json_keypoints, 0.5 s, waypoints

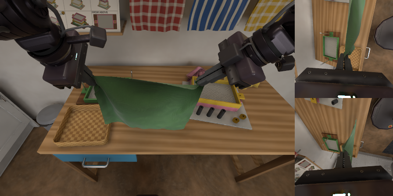R 413 -154 367, 30 49 -82, -94 0 -34, 2. L 413 154 368, 42 -9 -90, -91 0 -42, 2. Base. Head 0 47. Camera 134 -1 597, 68 0 -73, 0 -100 0
{"right": {"points": [377.8, -213.0, 465.4, 423.5, -153.8, 370.9, 403.1, -153.8, 363.5]}, "left": {"points": [362.8, 165.0, 476.3, 403.2, 154.4, 363.2, 422.9, 154.4, 372.4]}, "base": [0.0, 0.0, 0.000], "head": [-0.001, 0.820]}

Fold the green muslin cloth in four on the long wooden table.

{"right": {"points": [356.2, -214.7, 428.3, 400.0, -160.7, 330.0, 381.1, -160.8, 323.5]}, "left": {"points": [350.0, 159.3, 440.0, 382.1, 148.9, 324.4, 400.9, 148.8, 331.4]}}
